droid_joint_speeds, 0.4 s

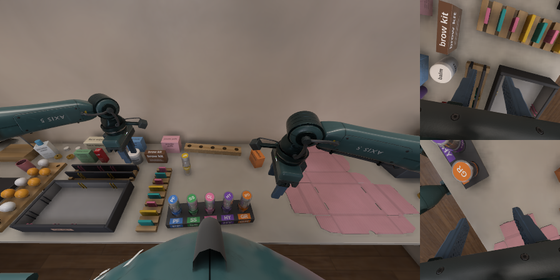R joints 79 56 -82 128 -95 93 -7, 352 -199 1020, 0 0 -100, 98 -20 0, 70. L joints 99 56 -108 95 -86 79 -49, 481 307 1005, 0 0 -100, -100 -4 0, 42. Torso joints 472. Base. Head 0 41. Camera 113 0 1407, 75 0 -66, 0 -100 0

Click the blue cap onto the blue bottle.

done
